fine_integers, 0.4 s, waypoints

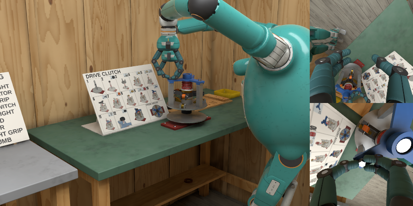R 508 -44 226, 0 -1 -100, -99 -17 1, 9, tips 0 -13 129, 12 12 131, -12 12 131. L 408 239 316, 1 0 -100, 95 33 1, 50, tips 0 34 145, 12 -33 147, -12 -33 146. Base. Camera -166 1655 604, 39 -88 -26, -91 -41 -1
50816,-4352,22556,23901,-20207,72,860,0,-1342,12935,1152,1239,13086,-1151,1218,13078,40811,23910,31648,18187,25524,36,4954,0,3373,14526,1152,-3291,14658,-1151,-3292,14637,0,0,0

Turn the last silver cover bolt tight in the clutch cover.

50825,-4518,22552,14594,-27743,128,0,0,-692,12538,1151,768,12786,-1152,745,12778,40796,23914,31643,18188,25524,35,5000,0,3397,14528,1152,-3338,14660,-1152,-3316,14637,1,4,-1
